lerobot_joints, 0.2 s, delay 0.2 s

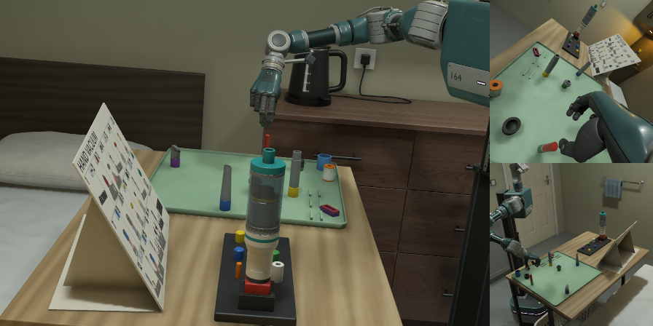R joints 106 114 -118 95 119 -64 -76, 299 -508 144, 0 0 -100, 68 73 0, 42, tips 15 19 124, 24 75 125, 6 76 125, -10 40 66, -22 38 60. Torso joints 757. Base. Camera 1276 1102 615, -47 -83 -31, -88 47 7
{"j1.pos": 106.5, "j2.pos": 114.0, "j3.pos": -118.5, "j4.pos": 95.1, "j5.pos": 118.6, "j6.pos": -64.0, "j7.pos": -76.0, "grip.pos": 43, "thumb_x.pos": 15.2, "thumb_y.pos": 18.8, "thumb_z.pos": 123.9, "index_x.pos": 23.6, "index_y.pos": 75.2, "index_z.pos": 125.0, "middle_x.pos": 5.9, "middle_y.pos": 75.6, "middle_z.pos": 124.8, "ring_x.pos": -10.0, "ring_y.pos": 40.4, "ring_z.pos": 66.1, "little_x.pos": -21.6, "little_y.pos": 38.5, "little_z.pos": 59.7, "t1.pos": 757.0, "forward.pos": 0.0, "left.pos": 0.0, "turn_left.pos": 0.0}

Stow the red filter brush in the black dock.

{"j1.pos": 107.5, "j2.pos": 112.8, "j3.pos": -121.4, "j4.pos": 88.3, "j5.pos": 121.5, "j6.pos": -66.3, "j7.pos": -84.7, "grip.pos": 44, "thumb_x.pos": 15.3, "thumb_y.pos": 18.5, "thumb_z.pos": 123.9, "index_x.pos": 23.6, "index_y.pos": 75.4, "index_z.pos": 125.0, "middle_x.pos": 5.9, "middle_y.pos": 74.9, "middle_z.pos": 124.7, "ring_x.pos": -10.3, "ring_y.pos": 40.8, "ring_z.pos": 65.9, "little_x.pos": -21.3, "little_y.pos": 38.5, "little_z.pos": 59.7, "t1.pos": 757.1, "forward.pos": 0.0, "left.pos": 0.0, "turn_left.pos": 0.0}
